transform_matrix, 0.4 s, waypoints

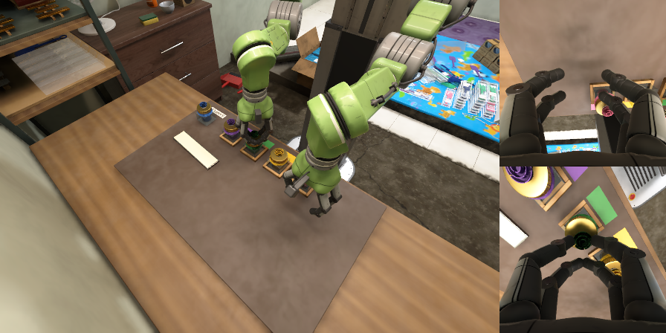R 465 -33 103, 0 0 -100, -78 62 0, 20, tips 19 -17 146, 18 18 147, -18 5 145, -18 -6 145. L 545 199 124, -1 0 -100, -11 -99 0, 50, tips 18 33 146, 18 -33 146, -18 -33 146, -18 33 147. Base. Camera 816 276 606, -42 -40 -81, -66 75 -3
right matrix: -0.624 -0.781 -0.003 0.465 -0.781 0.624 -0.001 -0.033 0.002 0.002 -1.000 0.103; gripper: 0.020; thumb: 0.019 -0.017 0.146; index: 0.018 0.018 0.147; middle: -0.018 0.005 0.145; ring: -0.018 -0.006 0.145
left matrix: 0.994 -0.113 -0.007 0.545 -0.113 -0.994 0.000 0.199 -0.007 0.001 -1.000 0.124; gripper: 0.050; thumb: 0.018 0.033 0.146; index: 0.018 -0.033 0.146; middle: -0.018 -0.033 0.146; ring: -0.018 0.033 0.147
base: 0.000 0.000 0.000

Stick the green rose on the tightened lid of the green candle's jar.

right matrix: -0.624 -0.781 -0.003 0.465 -0.781 0.624 0.001 -0.035 0.001 0.003 -1.000 0.093; gripper: 0.005; thumb: 0.019 -0.007 0.142; index: 0.018 0.001 0.141; middle: -0.018 -0.008 0.139; ring: -0.018 0.008 0.139
left matrix: 0.994 -0.113 -0.007 0.545 -0.113 -0.994 0.000 0.199 -0.007 0.001 -1.000 0.125; middle: -0.018 -0.034 0.146
